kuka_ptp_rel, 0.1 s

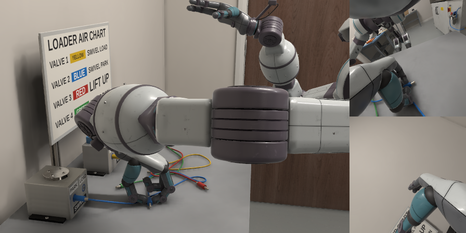R joints 72 57 3 140 30 -59 126, 652 -286 450, 71 70 13, 66 -71 23, 119, tips 21 -14 152, 30 130 154, 6 130 155. L joints 139 40 -112 83 -48 101 61, 713 237 -2, -4 7 -100, 94 34 -1, 0, tips 24 -42 132, 27 -70 134, 9 -53 89. Torso joints 274. Camera 485 1062 488, 19 -94 -30, -98 -20 0

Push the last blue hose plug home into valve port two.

R: PTP_REL {A1 -0.06, A2 0.03, A3 0.11, A4 0.05, A5 0.05, A6 0.00, A7 0.01}
L: PTP_REL {A1 0.32, A2 0.08, A3 0.18, A4 0.13, A5 0.17, A6 0.31, A7 0.25}
L: SET_middle({middle_x 0.0, middle_y 0.6, middle_z -1.5})
